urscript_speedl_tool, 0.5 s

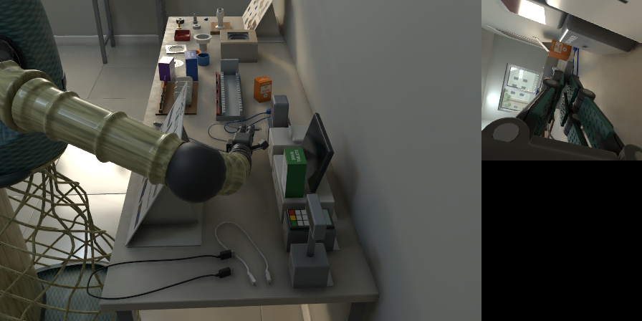R 29 799 1303, 13 8 99, 1 100 -8, 8. Base. Camera 853, 1 58 82, 100 -1 0

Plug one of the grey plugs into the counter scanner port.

speedl(in_tool([0.020, 0.024, 0.006, 0.01, 0.00, -0.02]), a=5)
rq_move(243)
set_base([0.000, 0.000, 0.000])
